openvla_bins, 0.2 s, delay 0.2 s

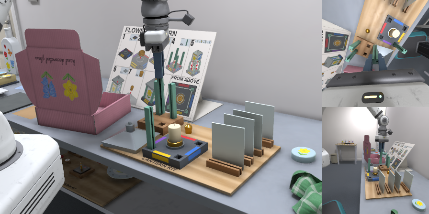R -3 -95 1039, 6 93 36, -17 36 -92, 15. Base. Camera 488, -6 -93 -35

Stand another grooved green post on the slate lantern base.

134 144 124 129 156 139 0 128 128 128
